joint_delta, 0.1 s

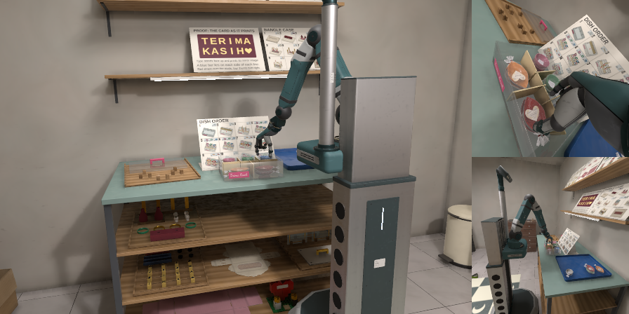R joints -30 19 136 -11 3, 440 232 115, -5 1 -100, 89 46 -3, 45, tips 15 6 125, 15 88 126, 6 43 73. Torso joints 645. Base. Camera -1102 785 466, 94 -25 -22, -26 -96 -3

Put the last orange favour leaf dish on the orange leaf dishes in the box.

R506502497501496506t500496500i500504500m500500500 B500500500
